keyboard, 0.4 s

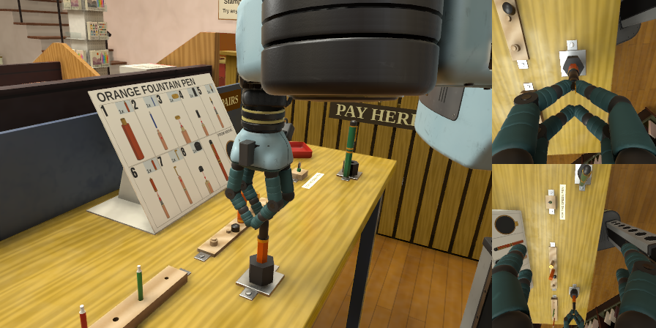R 214 67 902, 0 100 0, 91 0 -42, 112, tips 19 -66 131, 19 66 131, -19 66 131, -19 -66 131. L 30 266 517, 1 100 -1, 85 -2 -53, 0, tips 18 7 130, 19 -9 131, -19 -4 130, -19 6 130. Base. Camera 397, 1 34 94, 100 -4 0

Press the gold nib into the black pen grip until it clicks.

R> d1 L> f8 s1
